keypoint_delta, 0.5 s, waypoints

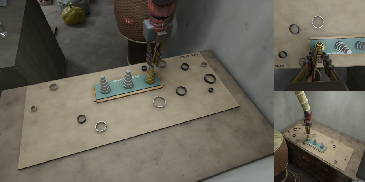R 79 474 482, 0 100 0, -96 0 -29, 17. Camera 635, 2 83 56, 100 -3 0

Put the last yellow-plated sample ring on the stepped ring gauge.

R500512500493500498507500502
